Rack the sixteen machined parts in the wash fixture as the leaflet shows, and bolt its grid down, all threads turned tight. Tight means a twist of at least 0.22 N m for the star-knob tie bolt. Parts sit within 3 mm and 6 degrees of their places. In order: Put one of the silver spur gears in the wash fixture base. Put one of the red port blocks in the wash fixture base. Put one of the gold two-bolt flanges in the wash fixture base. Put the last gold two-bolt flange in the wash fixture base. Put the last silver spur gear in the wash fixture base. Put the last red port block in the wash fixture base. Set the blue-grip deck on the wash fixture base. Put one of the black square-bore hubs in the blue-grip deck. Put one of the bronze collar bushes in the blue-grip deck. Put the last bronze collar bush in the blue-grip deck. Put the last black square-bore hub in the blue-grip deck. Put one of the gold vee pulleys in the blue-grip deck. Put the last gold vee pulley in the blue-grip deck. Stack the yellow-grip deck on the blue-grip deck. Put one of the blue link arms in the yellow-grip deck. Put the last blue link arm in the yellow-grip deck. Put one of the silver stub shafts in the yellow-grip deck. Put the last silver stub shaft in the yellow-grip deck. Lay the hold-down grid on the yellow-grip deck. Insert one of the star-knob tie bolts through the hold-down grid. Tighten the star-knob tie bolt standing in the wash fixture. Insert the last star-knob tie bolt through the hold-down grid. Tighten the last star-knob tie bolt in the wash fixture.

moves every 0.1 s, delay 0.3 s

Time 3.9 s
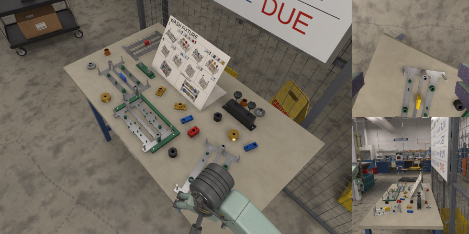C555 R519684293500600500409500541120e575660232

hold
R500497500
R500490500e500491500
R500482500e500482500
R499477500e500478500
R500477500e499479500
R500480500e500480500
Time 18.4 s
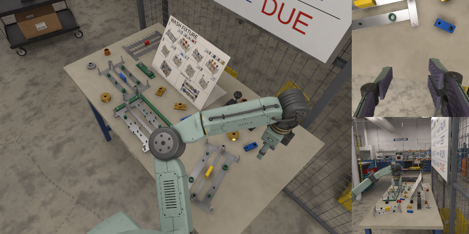C555 R579691350500600499569501572052e494660338

B502501498
B503502497
B503503497
B504504497
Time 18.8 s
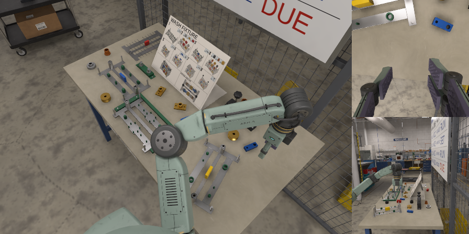C555 R580690350500600499570500572052e496660340

B504504496
B505504496
B505504495
B506505495
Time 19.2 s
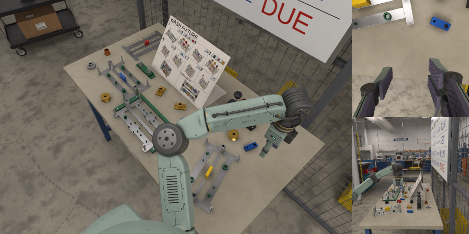C555 R581690351500600499570500571052e497660342

B506506494
B507506494
B507506494
B507506493
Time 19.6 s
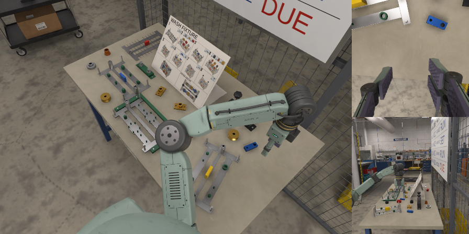C555 R583690353500600499571500570052e499660344

B507507493
B508507493
B508507493
B508507493
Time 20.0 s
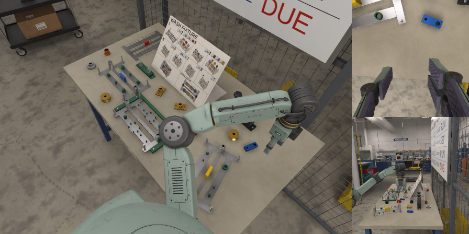C555 R586690355500600499573500569052e501660348

B508507493
B508507493
B508506492
B507506493
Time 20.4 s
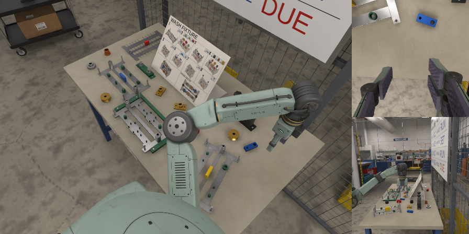C555 R589690357500600499574500567052e504660352

B507507493
B507507493
B507506494
B507505494
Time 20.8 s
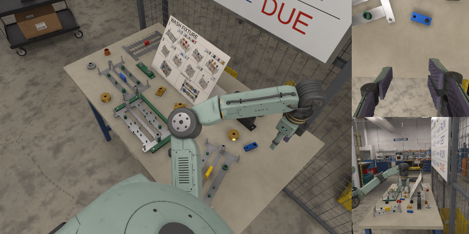C555 R593690359500600499576500565052e507660356

B506505495
B505505495
B505504495
B504504496
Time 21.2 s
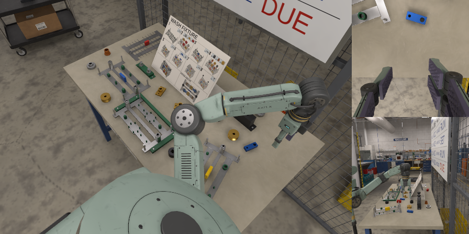C555 R595690360500600499577500564052e510660359

B504503497
B503503497
B502502498
B501501499
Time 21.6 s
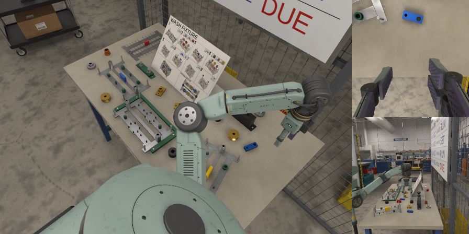C555 R597691361500600499578500563052e512660361

hold
hold
hold
hold
hold
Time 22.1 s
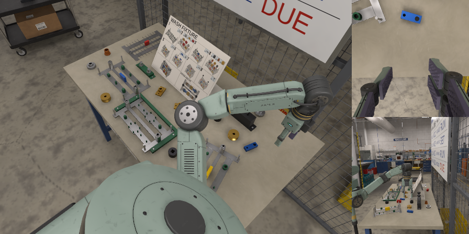C555 R598690362500600499578500562052e513660362

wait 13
R501508516
R503517534
R505524548500500500500e505515506
R506527556e508516506
R505529559e512517506
R505530560e516516505
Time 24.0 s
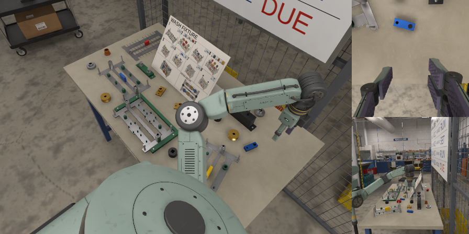C555 R599695372500600499578501562052e514663364

R506530562e519516503
R506529560
R506530558
R505531556
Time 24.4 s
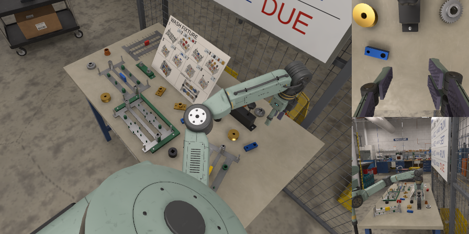C555 R601708398500600498578501563052e519670366

R504530542
R503525525
R501515512
hold
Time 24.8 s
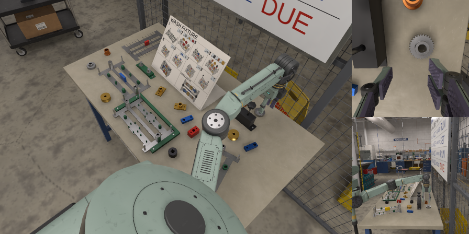C555 R603722422500600498578502563052e535678366

hold
R501500500501500500500
R500502501501500500492
R499509503
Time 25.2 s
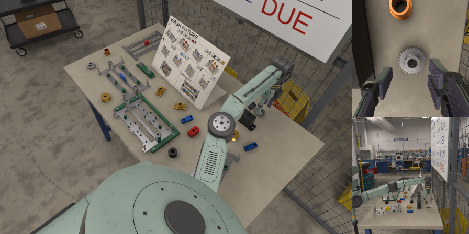C555 R604727427500600499578501563052e540682366

R498517504
R499520503
R500516501e498503502
R500509500e499500501
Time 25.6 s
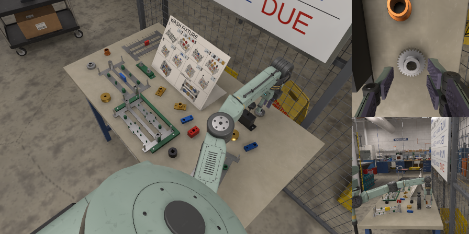C555 R604730428500600500578500563045e539683366

hold
R500500500
hold
R500500500500500500474
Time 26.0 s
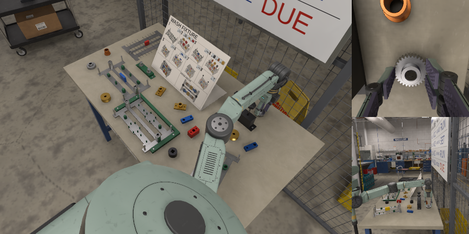C555 R603735428500600500578500563044e538685367

hold
hold
hold
hold
hold
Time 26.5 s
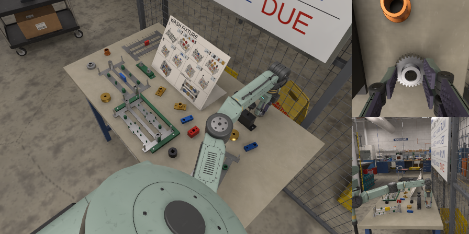C555 R603735428500600500578500563034e538685367

hold
hold
R500497500
R500482500
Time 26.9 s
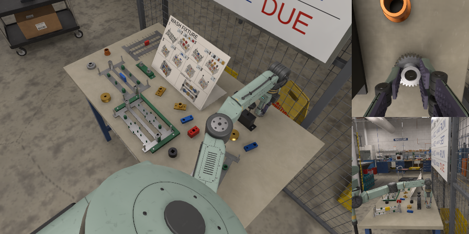C555 R603735428500600500578500562026e538685367

R500464498
R499449489
R499446477
R498459462e474478502
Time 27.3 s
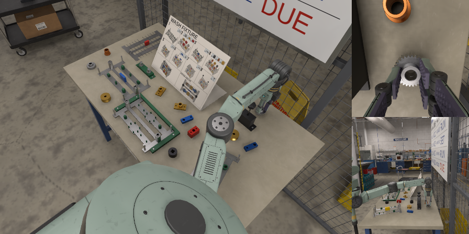C555 R603730428500600500578500563026e539684366

R498477449e461486503
R496491440499499500490e461493504
R496497434498499500500e466498503
R496499432e473498501
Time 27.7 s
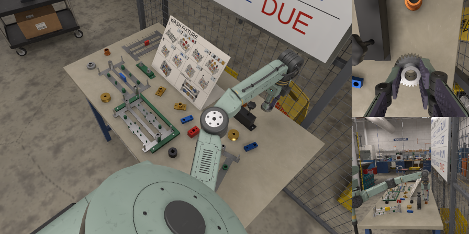C555 R603711416500600502578499563026e533674366

R497500436e481498500
R497500447e487497499
R498500460
R499500476
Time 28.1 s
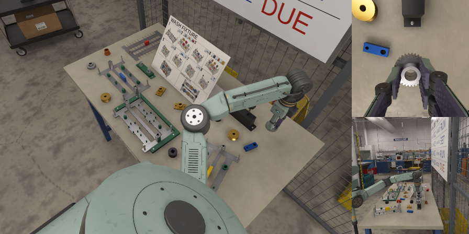C555 R601710387500600502578499563026e517672367

hold
R500500499
hold
hold
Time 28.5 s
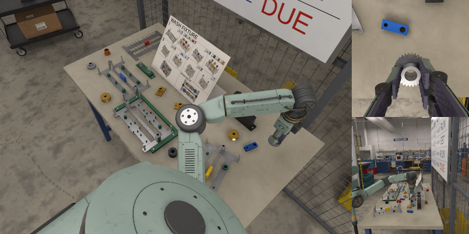C555 R601710373500600501578500563026e513671366

B500501500
B499503500
B498506500
B497509500
B497511500
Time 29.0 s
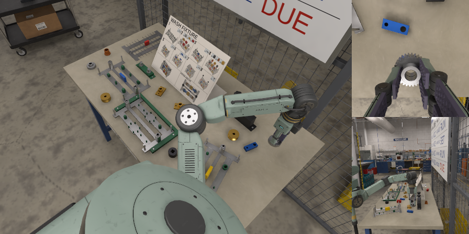C555 R600710373500600500578500563026e513671367

B496513500
B496515500
B495518499
B494520499
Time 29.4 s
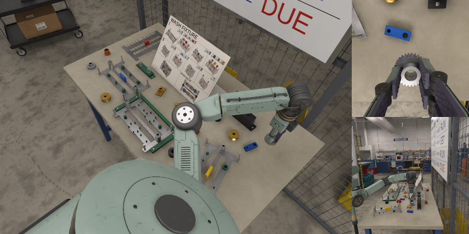C555 R597710375500600500578500563026e510671368

B493522500
B493525500
B492527500
B492528500
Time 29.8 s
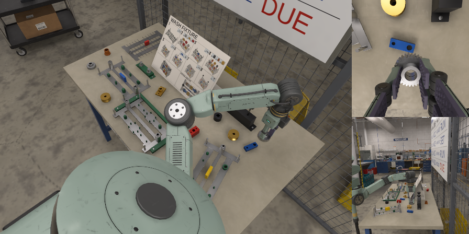C555 R590710380500600500578500563026e503671373

B491530500
B491532499
B490534499
B490536499
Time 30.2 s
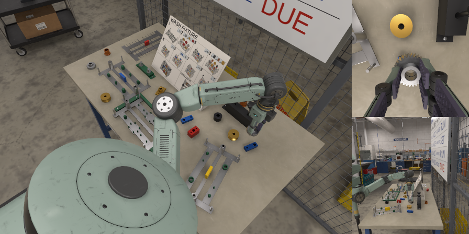C555 R579710386500600500578500563026e493671379

B489538500
B489538500
B488540499
B488541499
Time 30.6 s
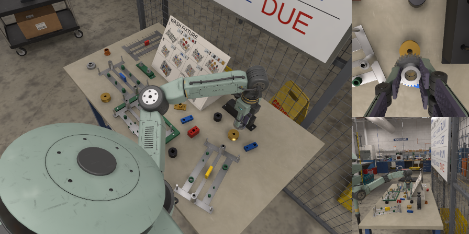C555 R566710395500600500578500563026e480671388

B488542500
B488542500
B487544499
B487544499
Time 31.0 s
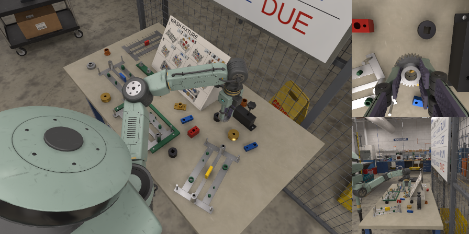C555 R551710405500600500578500563026e465671397

B487544499
B487544500
B487545500
B487546499
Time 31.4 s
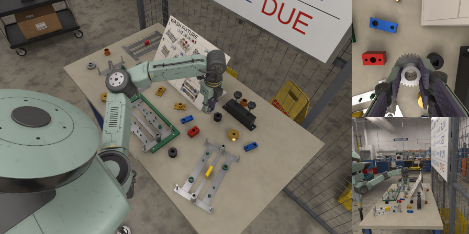C555 R534710415500600500578500563026e448671408

B487546499
B487545499
B486545500
B487544500
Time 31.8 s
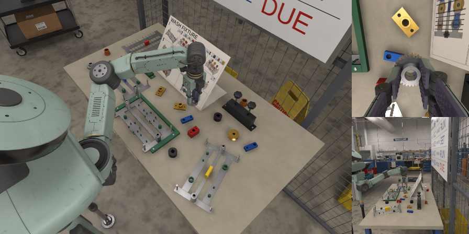C555 R517710426500600500578500562026e431671419

B487544499
B488542499
B488541499
B488541500
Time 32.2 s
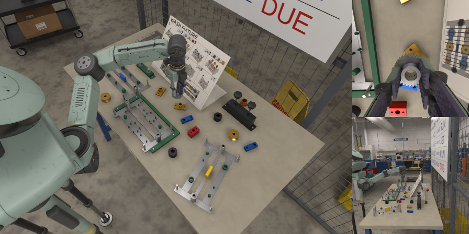C555 R499710438500600500578500562026e414671431

B488539500
B489538499
B490537499
B490536500
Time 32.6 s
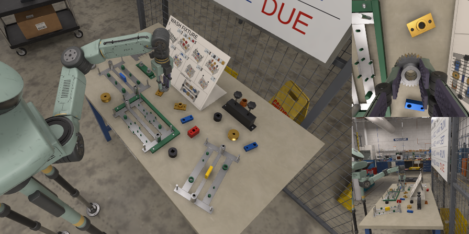C555 R483710448500600500578500562026e398671441

B490534500
B490532499
B491531499
B492529500
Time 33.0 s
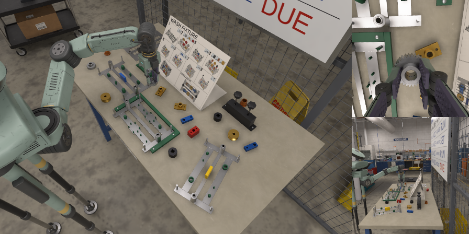C555 R469710457500600500578500562026e384671451

B492528500
B492526500
B493523500
B494520500
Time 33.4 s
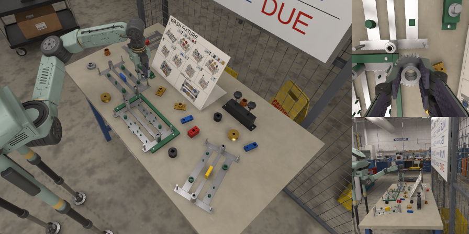C555 R458710465500600500578500562026e372671459

B495518499
B495516499
B496514500
B497512500
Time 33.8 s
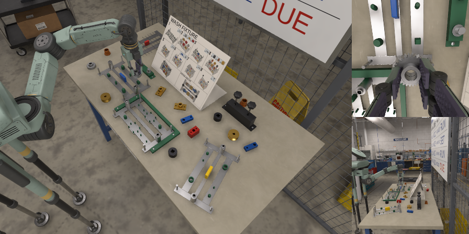C555 R450710470500600500579500562026e363671465

B498509500
B498506500
B498504500
hold
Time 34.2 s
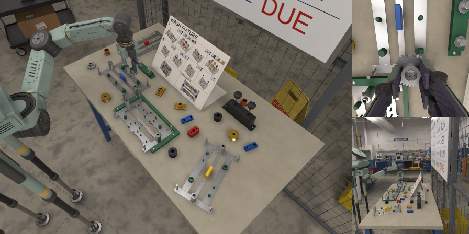C555 R445710473500600500579500562026e357671468

hold
hold
R498500482
R496500463
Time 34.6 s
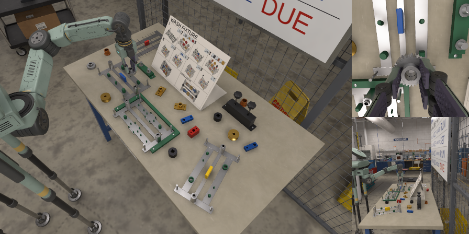C555 R443710474500600500579500562026e356671469

R496502447e497494498
R495504438e500493498
R494506435e504494498
R494509435499499500500e509494498
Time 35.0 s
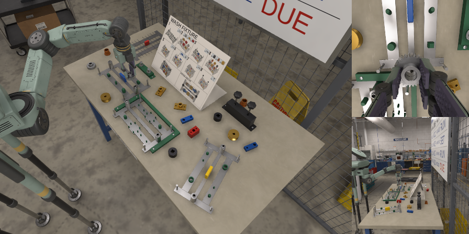C555 R442710463500600500579499562026e355671469

R495514437e514496499
R495519443e517498499
R496524460e515503500
R498525478e509507502
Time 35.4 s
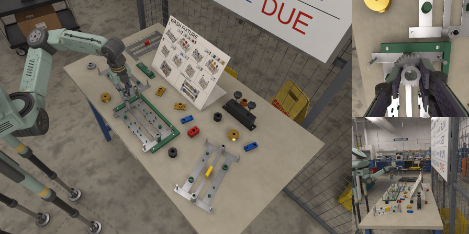C555 R440714435500600501578499562026e356668468

R499516491
hold
hold
R500499500
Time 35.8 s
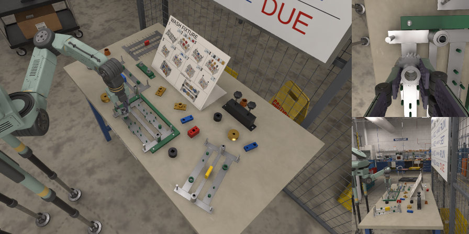C555 R439725420500600500578500562026e362668468

hold
R500502500
R500504500
R500505499
R500505499500500501500
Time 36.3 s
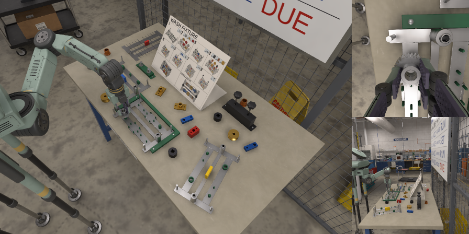C555 R439725419500600500578500563026e363669468

R500505500
R500505500
R500505500
R500504500
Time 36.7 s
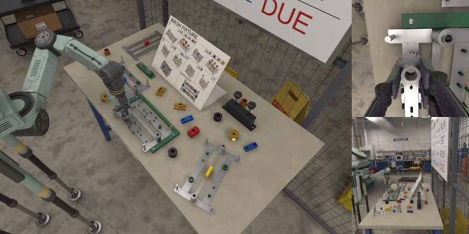C555 R439727419500600500578500562026e363670469

R500504500
R500505500
R500505500
R500505500
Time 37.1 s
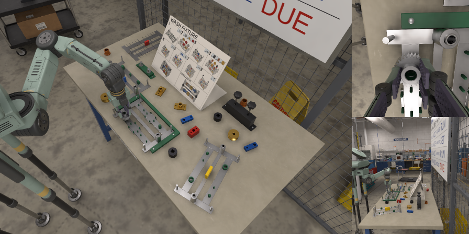C555 R439730419499600500578501563026e364671469

R500505500
R500503500
R500501500
hold
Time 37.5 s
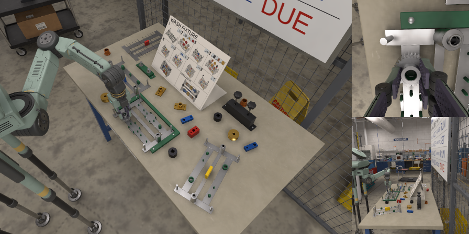C555 R439732419499600500578500563026e364672469

hold
R500500500500500500526
hold
hold
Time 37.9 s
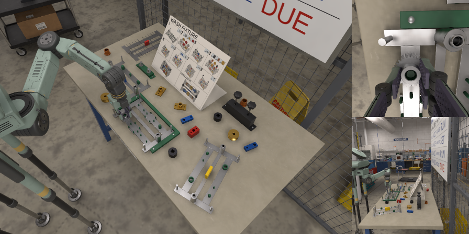C555 R439733419499600500578500563026e364673470

hold
hold
hold
R500498500
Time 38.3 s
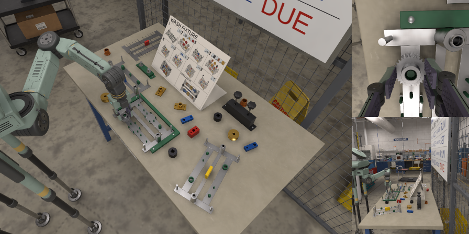C555 R439733419499600500578500563044e364673470

R504488499500499500500e503491497
R512479497500496500500e510485495
R530480492500488500500e528483491
R547487488500479499500e546487487
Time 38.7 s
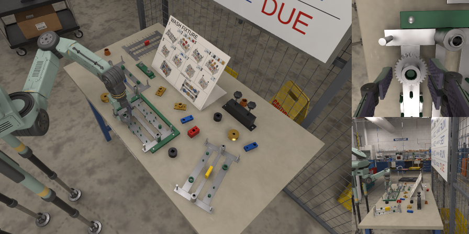C555 R439732419499600500578501563052e364673470

R557492485500472500500e558501486
R558495485500468500500
R557497485500465499500
R559497485501463499500
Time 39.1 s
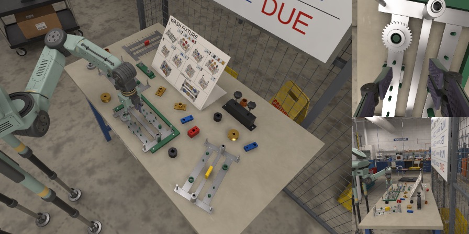C555 R454725415500600500561500579052e376667466

R558497486501463499500e546493469
R559497485501462499500e545494465
R558497485501463499500e544499463
R559497485501465498500e544503459
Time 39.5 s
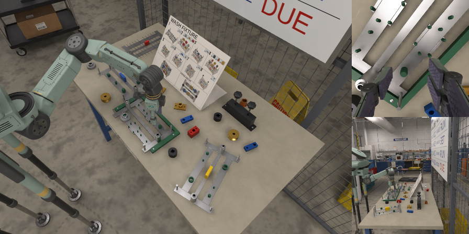C555 R480723409499600500512500599052e400666456

R557499486500469498500e541507457
R551502487500474498500e537510456
R537508491501483499500
R522513495501491499500
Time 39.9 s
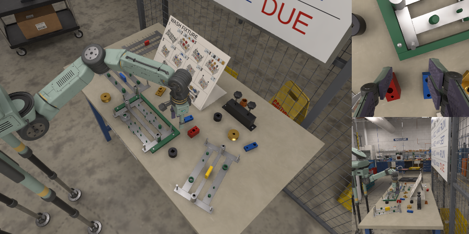C555 R506722402499600500459500591052e421666438

R510509499501496498500
hold
R500501501500500499500
hold
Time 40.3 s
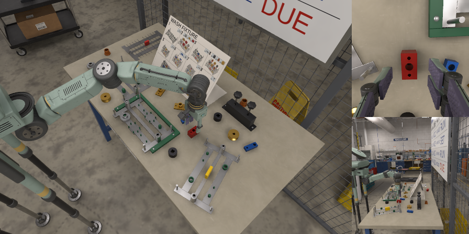C555 R520725398499600500439499579052e434671423

hold
hold
R500510499500499500492
R500520499500498500500
